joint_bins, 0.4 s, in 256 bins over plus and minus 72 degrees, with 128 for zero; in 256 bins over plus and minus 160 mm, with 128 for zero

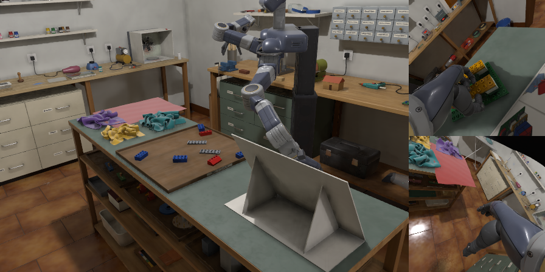R joints 16 112 76 100 -79 -115 -110, 303 -499 310, 0 0 -100, 100 0 0, 96, tips 15 -12 123, 21 106 124, 4 106 125, -13 107 122, -28 104 102. L joints 78 75 84 25 -115 -83 107, -40 762 39, -3 9 -100, 92 38 1, 14, tips 17 -26 105, 19 -66 106, 7 -45 64, -10 -43 56, -22 -41 52. Torso joints 613. Base. Camera 171 1853 707, 14 -91 -39, -99 -13 -5

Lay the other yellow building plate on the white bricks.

128 128 128 128 128 128 128 255 128 128 128 128 128 128 128 128 128 128 128 128 128 128 128 128 127 130 131 131 132 125 0 128 128 128 127 128 129 128 128 127 128 128 128 127 127 127 128 128 128 128
